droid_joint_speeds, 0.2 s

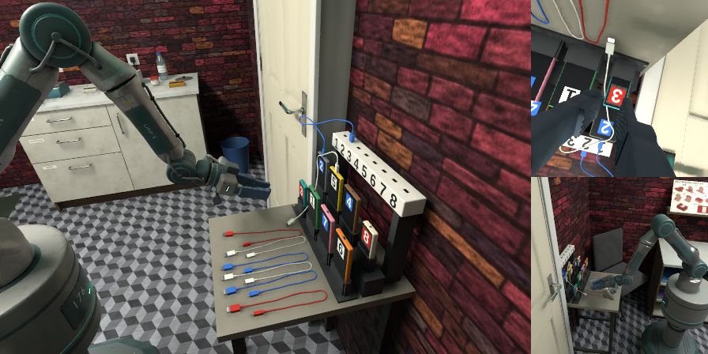R joints -17 40 120 23 -44 -9, 691 132 865, 89 -1 -45, 0 100 -1, 23. Torso joints 104. Base. Camera 559 -602 1360, 15 84 -52, 97 -22 -6

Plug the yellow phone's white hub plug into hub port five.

[0.24, 0.02, -0.49, 0.20, 1.32, -0.63, 0.74, 0.000, 0.000, 0.000, 0.00]
